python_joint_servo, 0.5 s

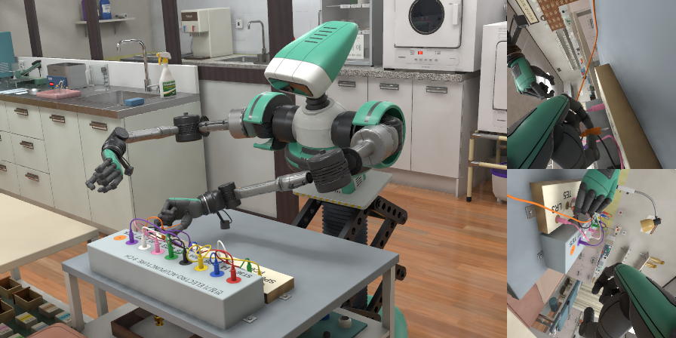R joints 84 72 -60 86 128 -39 -123, 704 -350 174, 90 0 -43, 0 100 -1, 12, tips 17 27 107, 18 66 107, 6 43 74, -10 40 66, -22 39 59. L joints 105 7 -109 92 -3 -53 34, 634 -161 63, 92 11 -37, -17 98 -13, 0, tips 15 -35 107, 19 -56 108, 6 -45 62, -10 -44 56, -22 -42 50. Torso joints 113. Base. Camera 1573 1043 676, -71 -64 -28, -66 75 -5
right.servo_j([1.472, 1.258, -1.048, 1.500, 2.226, -0.675, -2.150])
right.gripper.move(0.012)
right.move_thumb(0.017, 0.027, 0.107)
right.move_index(0.018, 0.066, 0.107)
right.move_middle(0.006, 0.043, 0.074)
right.move_ring(-0.010, 0.040, 0.066)
right.move_little(-0.022, 0.039, 0.059)
left.servo_j([1.825, 0.127, -1.895, 1.604, -0.049, -0.927, 0.596])
left.gripper.move(0.000)
left.move_thumb(0.015, -0.035, 0.107)
left.move_index(0.019, -0.056, 0.108)
left.move_middle(0.006, -0.045, 0.062)
left.move_ring(-0.010, -0.044, 0.056)
left.move_little(-0.022, -0.042, 0.050)
torso.move(0.113)
base.move(0.000, 0.000, 0.000)

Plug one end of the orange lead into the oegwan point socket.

right.servo_j([1.471, 1.257, -1.048, 1.499, 2.227, -0.675, -2.151])
right.move_thumb(0.017, 0.028, 0.107)
right.move_index(0.018, 0.067, 0.108)
right.move_ring(-0.010, 0.040, 0.065)
right.move_little(-0.021, 0.039, 0.059)
left.servo_j([1.812, 0.123, -1.921, 1.596, -0.091, -0.931, 0.636])
left.move_thumb(0.017, -0.043, 0.103)
left.move_index(0.020, -0.050, 0.105)
left.move_ring(-0.010, -0.044, 0.055)
left.move_little(-0.021, -0.042, 0.051)
